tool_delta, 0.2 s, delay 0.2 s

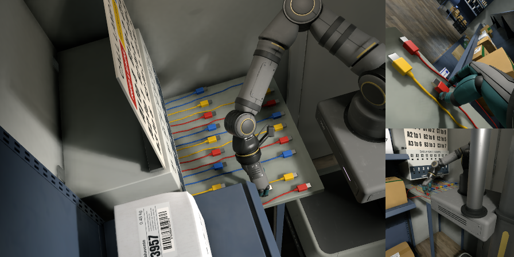R 17 1022 426, 0 100 0, 25 0 -97, 4, tips 13 28 104, 13 51 106, 5 37 53. Base. Camera 1883, -14 84 53, 99 17 0

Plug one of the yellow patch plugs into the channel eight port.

R526500507500501500504t500497500i500503500m500500501 B500500500
